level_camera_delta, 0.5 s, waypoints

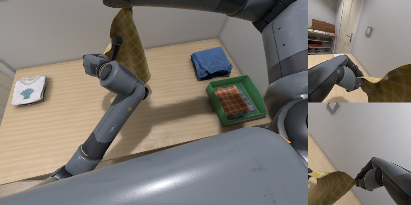R -79 230 439, 18 96 22, -38 -14 92, 0, tips 15 44 123, 24 51 125, 6 51 126, -13 47 121. L -191 393 391, 4 59 81, 100 1 -5, 0, tips 15 -38 124, 24 -51 125, 6 -49 125, -13 -47 121. Base. Camera 666, 0 89 46, 100 0 0

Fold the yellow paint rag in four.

R513509497496500499501t506528487i498483492m500489494r500500500 L495490493489518500500t505471487i499518492m500510495r499500500 B500500500
